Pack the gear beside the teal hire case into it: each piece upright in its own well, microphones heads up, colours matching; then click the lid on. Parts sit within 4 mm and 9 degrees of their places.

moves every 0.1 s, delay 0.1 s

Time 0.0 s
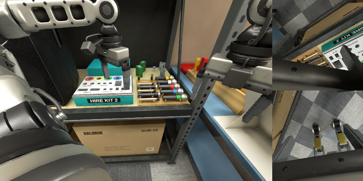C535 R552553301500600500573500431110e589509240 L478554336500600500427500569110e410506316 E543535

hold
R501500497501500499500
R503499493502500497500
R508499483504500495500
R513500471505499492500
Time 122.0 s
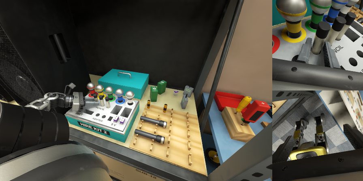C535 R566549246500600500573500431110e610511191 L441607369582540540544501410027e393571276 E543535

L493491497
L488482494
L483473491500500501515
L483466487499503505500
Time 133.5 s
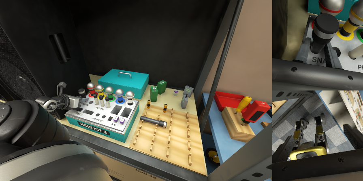C535 R566549246500600500573500431110e610511190 L418607377528553580594500467032e385547270 E543535

L497488492
L496479487
L496472482500500502519e499477478
L500468481498502506500e501481476
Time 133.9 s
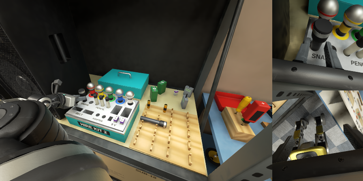C535 R566549246500600500573500431110e610511190 L416600372528553580594500467032e384540266 E543535

L509470482497505511500e502482481
L520475485496507514500e501488489
L529480488495507515500
L533483490495507516500
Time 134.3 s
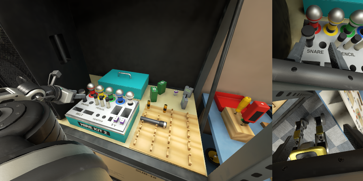C535 R566550246500600500573500431110e610511191 L424587364523563574589517458051e385534258 E543535

L535486492495507516500
L537488493494506516500
L538490493494506516500
L538492494494507516500
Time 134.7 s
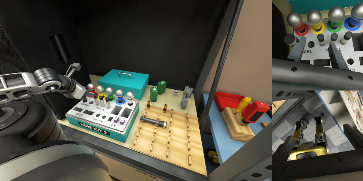C535 R566550246500600500573500431110e610511191 L438582361514572568580532449051e384532267 E543535

L539494494493507515500
L540495494493506515500
L540496494493506515500
L541498495492507515500
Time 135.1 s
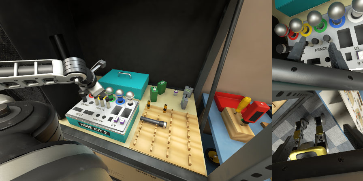C535 R566550246500600500573500431110e610511190 L456579358502581559564544437051e388529291 E543535

L541499495492507516500
L542500495492507515500
L543502495492507515500
L543504495492507515500
